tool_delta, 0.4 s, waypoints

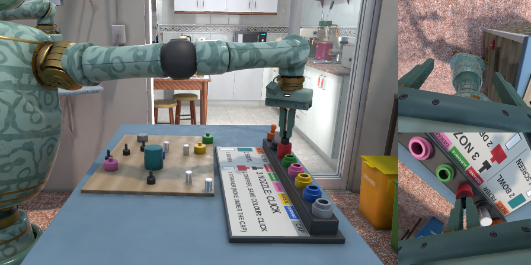R 237 268 878, 1 100 2, -87 0 49, 7. L -576 154 1344, 0 100 0, 95 0 -32, 110. Base. Camera 384, 0 30 96, 100 -1 0

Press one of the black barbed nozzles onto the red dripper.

R499499506499501500493 L500502499500500500500 B500500500
